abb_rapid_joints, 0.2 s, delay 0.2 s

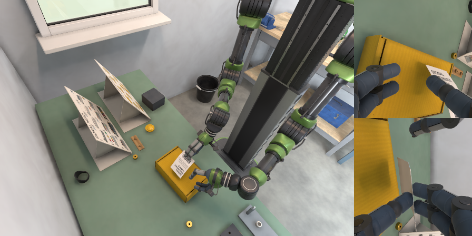R joints -32 2 98 -10 -82 29, 572 -2 986, 87 4 -50, 50 3 87, 0, tips 0 -7 145, 12 6 146, -12 6 146. L joints 7 10 75 81 -71 76, 619 103 955, 39 -53 -75, 19 -75 63, 31, tips 0 24 145, 12 -23 147, -12 -23 146. Torso joints 770. Base. Camera 966 297 1829, -45 -47 -76, -78 62 8
T_ROB_R: MoveAbsJ [-32.4,1.7,98.1,-9.9,-82.1,29.2], vmax, fine, tool0;
T_ROB_R: g_MoveTo 0.0;
T_ROB_R: Set_thumb [0.0,-7.2,144.8];
T_ROB_R: Set_index [11.5,6.2,146.0];
T_ROB_R: Set_middle [-11.5,5.6,146.3];
T_ROB_L: MoveAbsJ [6.9,9.9,74.7,81.3,-70.8,76.4], vmax, fine, tool0;
T_ROB_L: g_MoveTo 30.5;
T_ROB_L: Set_thumb [0.0,24.4,145.1];
T_ROB_L: Set_index [11.5,-23.2,146.6];
T_ROB_L: Set_middle [-11.5,-23.3,146.2];
Set_torso [769.6];
Set_base [0.0,0.0,0.0];

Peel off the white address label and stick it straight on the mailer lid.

T_ROB_R: MoveAbsJ [-30.5,2.7,94.3,-8.5,-78.8,26.4], vmax, fine, tool0;
T_ROB_R: Set_thumb [0.0,-0.6,142.3];
T_ROB_R: Set_index [11.5,-0.4,143.0];
T_ROB_R: Set_middle [-11.5,-2.0,142.6];
T_ROB_L: MoveAbsJ [6.7,10.6,73.2,81.6,-71.0,75.5], vmax, fine, tool0;
T_ROB_L: g_MoveTo 31.2;
T_ROB_L: Set_thumb [0.0,24.9,145.4];
T_ROB_L: Set_index [11.5,-23.5,146.7];
T_ROB_L: Set_middle [-11.5,-23.9,146.3];
Set_base [0.0,0.1,0.0];
